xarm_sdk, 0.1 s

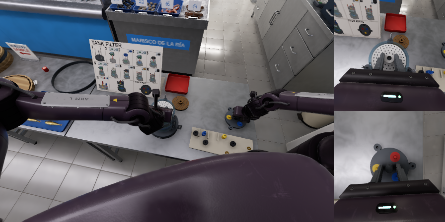R 368 -514 28, 27 -15 -95, -48 -88 0, 38. L 458 -103 172, 63 -33 -70, -47 -88 0, 27. Base. Head -17 58. Camera 121 -24 713, 50 -15 -85, -29 -96 0
right.set_servo_cartesian([367.8, -514.4, 27.6, -179.9, -17.7, -28.7])
right.set_gripper_position(292)
left.set_servo_cartesian([457.7, -102.9, 172.4, 179.8, -45.2, -27.7])
left.set_gripper_position(209)
base.move(0.0, 0.0, 0.0)
head.move(-16.9, 58.3)

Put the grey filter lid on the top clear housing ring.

right.set_servo_cartesian([368.2, -514.1, 26.4, -179.9, -17.8, -28.8])
left.set_servo_cartesian([457.1, -102.4, 162.6, 179.7, -45.3, -27.6])
left.set_gripper_position(145)
base.move(-0.1, 0.2, 0.0)
